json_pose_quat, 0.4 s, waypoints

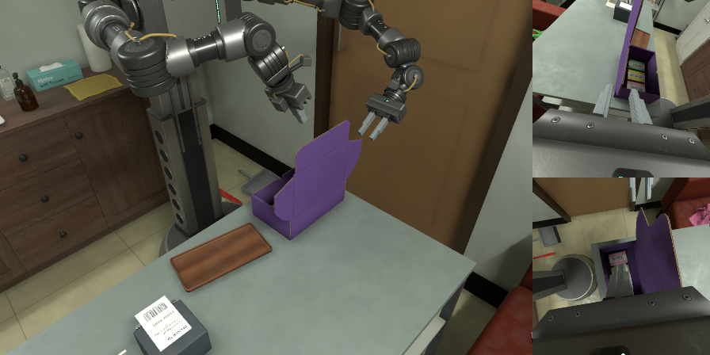R 556 12 1088, 9 46 -88, 99 2 12, 0. L 645 203 991, -2 -83 -55, -100 0 3, 30. Base. Camera 1193 -676 1609, -60 52 -61, 68 73 -5
{"right": {"position": [0.556, 0.012, 1.088], "rotation": [0.130, -0.668, -0.703, -0.206], "gripper": 0.000}, "left": {"position": [0.645, 0.203, 0.991], "rotation": [0.343, 0.629, -0.618, 0.324], "gripper": 0.030}, "base": [0.000, 0.000, 0.000]}

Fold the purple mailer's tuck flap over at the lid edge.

{"right": {"position": [0.633, 0.050, 1.128], "rotation": [0.168, -0.663, -0.690, -0.236]}, "left": {"position": [0.646, 0.204, 0.992], "rotation": [0.336, 0.630, -0.619, 0.326]}, "base": [0.000, 0.000, 0.001]}
